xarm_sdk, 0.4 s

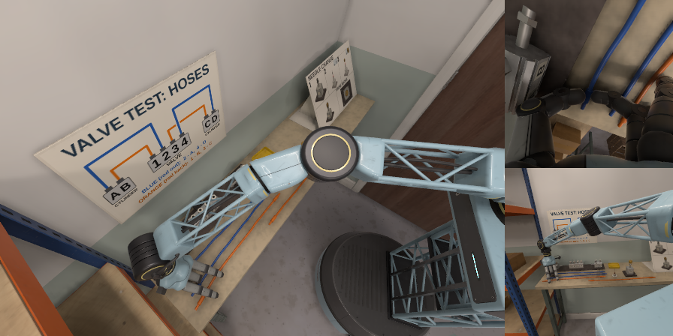R 876 340 4, -4 -1 -100, -99 -10 4, 8, tips 0 -18 157, 30 117 163, 0 13 159, -30 117 163. Camera 624 401 831, 16 -55 -82, -96 -30 1
arm.set_servo_cartesian([875.7, 340.2, 4.1, 177.5, -0.5, -84.3])
arm.set_gripper_position(44)
arm.move_thumb(0.0, -17.9, 157.0)
arm.move_index(30.3, 117.2, 163.3)
arm.move_middle(0.0, 13.2, 158.9)
arm.move_ring(-30.3, 117.0, 163.4)

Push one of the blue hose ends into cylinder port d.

arm.set_servo_cartesian([875.6, 340.4, 3.8, 177.5, -0.5, -84.3])
arm.set_gripper_position(0)
arm.move_thumb(0.0, -14.2, 156.1)
arm.move_index(30.3, 106.8, 170.0)
arm.move_middle(0.0, 7.1, 157.3)
arm.move_ring(-30.3, 105.2, 171.1)
